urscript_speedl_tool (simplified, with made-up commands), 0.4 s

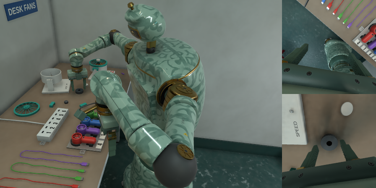R -345 673 1152, 0 100 0, 91 0 42, 60. L -79 502 529, 0 100 0, -35 0 94, 110. Base. Camera 707, 3 51 86, 100 -7 0

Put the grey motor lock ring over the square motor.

right: speedl(in_tool([0.003, 0.003, 0.041, 0.01, -0.02, 0.00]), a=5)
right: rq_move(116)
left: speedl(in_tool([0.000, 0.000, 0.000, 0.00, 0.00, 0.00]), a=5)
left: rq_move(0)
set_base([0.000, 0.000, 0.000])
